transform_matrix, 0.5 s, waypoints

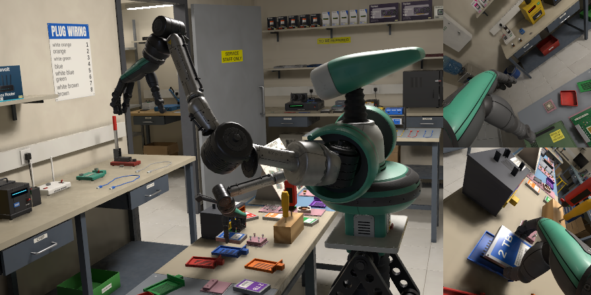R 520 -282 70, 4 -4 -100, -3 -100 4, 64, tips 14 8 125, 24 86 125, 6 86 125, -10 43 56, -22 42 51. L 482 330 624, 0 0 -100, -100 1 0, 96, tips 15 12 123, 21 -106 124, 4 -106 125, -13 -107 122, -28 -104 102. Base. Camera -269 1522 763, 40 -90 -18, -92 -40 -6
right matrix: 0.998 -0.035 0.044 0.520 -0.033 -0.999 -0.042 -0.282 0.046 0.040 -0.998 0.070; gripper: 0.064; thumb: 0.014 0.008 0.125; index: 0.024 0.086 0.125; middle: 0.006 0.086 0.125; ring: -0.010 0.043 0.056; little: -0.022 0.042 0.051
left matrix: -0.009 -1.000 -0.001 0.482 -1.000 0.009 -0.004 0.330 0.004 0.001 -1.000 0.624; gripper: 0.096; thumb: 0.015 0.012 0.123; index: 0.021 -0.106 0.124; middle: 0.004 -0.106 0.125; ring: -0.013 -0.107 0.122; little: -0.028 -0.104 0.102
base: 0.000 0.000 0.000

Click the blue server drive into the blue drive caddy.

right matrix: 0.995 -0.040 0.091 0.538 -0.032 -0.996 -0.082 -0.283 0.094 0.079 -0.992 0.029; gripper: 0.049; thumb: 0.017 0.048 0.116; index: 0.022 0.065 0.123; middle: 0.006 0.066 0.120; little: -0.021 0.041 0.052
left matrix: -0.009 -1.000 -0.001 0.482 -1.000 0.009 -0.005 0.331 0.005 0.001 -1.000 0.624
